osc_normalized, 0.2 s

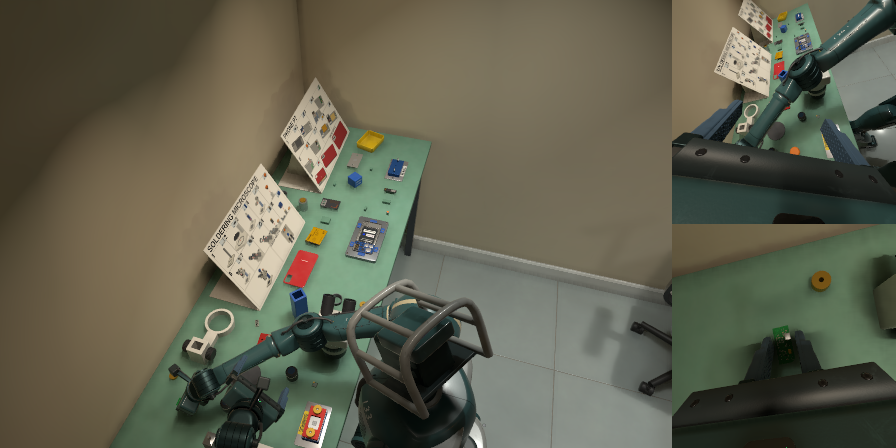R 670 54 16, 53 3 -85, 4 -100 -1, 31. L 366 61 372, 17 -84 -52, -85 15 -51, 110. Base. Camera 22 492 1451, 23 -63 -74, -95 -31 -3

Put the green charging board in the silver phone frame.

[0.000, -0.005, 0.006, 0.000, 0.000, 0.000, 0.71, 0.000, 0.000, 0.000, 0.000, 0.000, 0.000, -1.00, 0.000, 0.000, 0.000]
